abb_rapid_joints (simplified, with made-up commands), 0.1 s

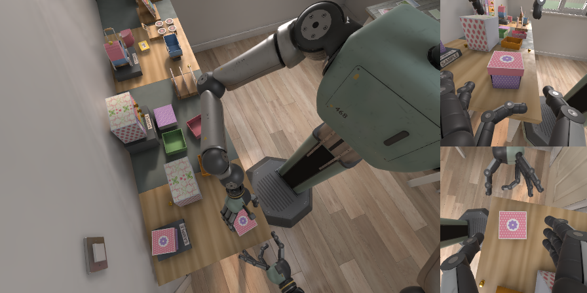R joints 46 33 -64 108 -72 -25 145, 443 -11 195, 6 44 -90, 100 -1 5, 105, tips 0 -63 145, 23 61 147, 0 60 147, -23 60 147. L joints 34 36 -63 55 -64 42 80, 437 123 88, -12 -93 -34, -99 12 1, 120, tips 0 62 145, 23 -99 132, 0 -76 145, -23 16 125. Torso joints 923. Base. Camera 545 -3 1003, -22 -32 -92, -81 58 -1
T_ROB_R: MoveAbsJ [46.0,32.9,-63.7,107.7,-72.5,-24.9,145.3], v10, fine, tool0;
T_ROB_R: g_MoveTo 105.3;
T_ROB_R: Set_thumb [0.0,-62.5,144.7];
T_ROB_R: Set_index [23.0,61.0,146.7];
T_ROB_R: Set_middle [0.0,60.4,146.7];
T_ROB_R: Set_ring [-23.0,60.5,146.5];
T_ROB_L: MoveAbsJ [34.0,36.0,-62.5,55.1,-64.2,42.4,80.4], v10, fine, tool0;
T_ROB_L: g_MoveTo 120.3;
T_ROB_L: Set_thumb [0.0,62.2,145.5];
T_ROB_L: Set_index [23.0,-99.2,132.1];
T_ROB_L: Set_middle [0.0,-75.9,145.5];
T_ROB_L: Set_ring [-23.0,16.4,125.4];
Set_torso [923.2];
Set_base [0.0,0.0,0.0];

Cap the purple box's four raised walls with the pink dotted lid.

Stop;
